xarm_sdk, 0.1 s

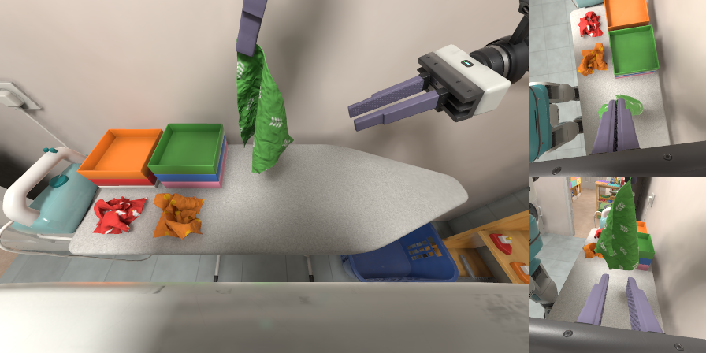R 432 -180 1131, 0 88 -47, 100 0 0, 30. L 430 25 1251, 0 31 -95, 100 0 0, 2. Base. Head 0 55. Camera 142 0 1343, 57 0 -82, 0 -100 0
right.set_servo_cartesian([432.0, -180.0, 1130.9, 179.5, -61.8, 90.6])
right.set_gripper_position(198)
left.set_servo_cartesian([430.0, 24.8, 1251.5, -179.9, -18.2, 90.1])
left.set_gripper_position(12)
base.move(0.0, 0.0, 0.0)
head.move(0.0, 54.9)

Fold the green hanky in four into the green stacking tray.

right.set_servo_cartesian([431.0, -175.0, 1130.9, 179.4, -61.8, 90.7])
left.set_servo_cartesian([433.8, 23.8, 1251.5, -179.9, -18.2, 86.6])
left.set_gripper_position(0)
base.move(0.2, 0.0, 0.0)
